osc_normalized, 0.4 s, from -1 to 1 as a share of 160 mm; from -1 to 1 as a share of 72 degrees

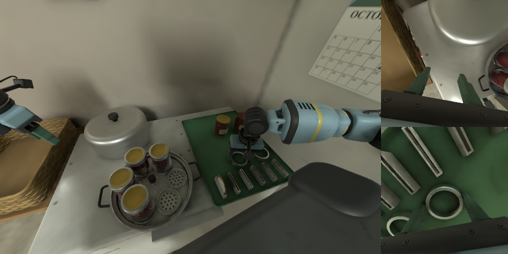R 387 -356 18, 0 0 -100, 48 88 0, 71. L 606 255 203, 13 -11 -99, -67 -74 -1, 58. Base. Camera 176 -34 497, 67 -30 -68, -41 -91 0

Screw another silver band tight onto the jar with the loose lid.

[0.044, -0.006, 0.169, -0.001, -0.001, 0.025, -0.11, 0.000, 0.000, 0.000, 0.000, 0.000, 0.000, -0.05, 0.000, 0.000, 0.000]
